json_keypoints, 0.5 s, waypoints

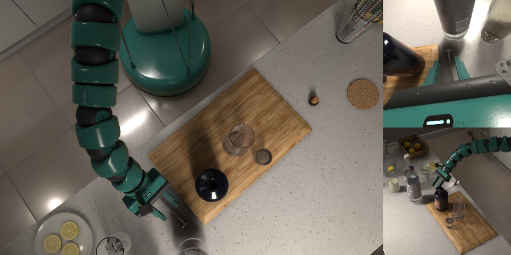R 883 -69 89, 56 40 -72, 58 -81 0, 36. Camera 847 3 948, -19 4 -98, 19 98 0
{"arm": {"points": [816.0, -116.8, 175.8, 867.1, -45.9, 89.0, 899.6, -91.5, 88.9]}}

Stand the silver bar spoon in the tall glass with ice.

{"arm": {"points": [818.7, -116.5, 169.2, 874.6, -43.3, 87.4, 906.8, -89.1, 87.5]}}
